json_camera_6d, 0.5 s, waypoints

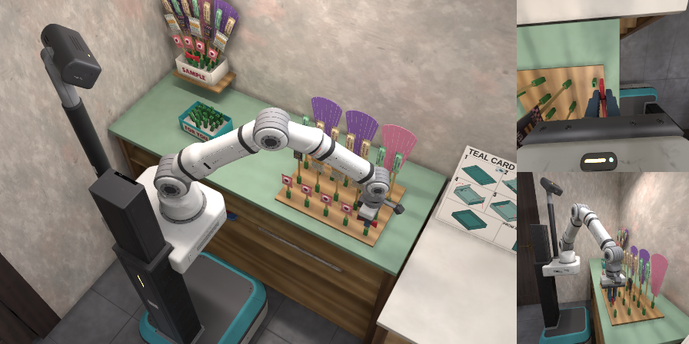R 371 167 1675, 5 63 78, -53 68 -51, 11. Base. Camera 1566, -5 -62 -78
{"arm": {"position": [0.371, 0.167, 1.675], "rotation": [0.848, 0.384, -0.366, -0.528, 0.680, -0.510], "gripper": 0.011}, "base": [0.000, 0.000, 0.000]}

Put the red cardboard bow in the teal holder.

{"arm": {"position": [0.280, 0.143, 1.672], "rotation": [0.852, 0.376, -0.365, -0.522, 0.672, -0.525], "gripper": 0.007}, "base": [0.000, 0.000, 0.001]}
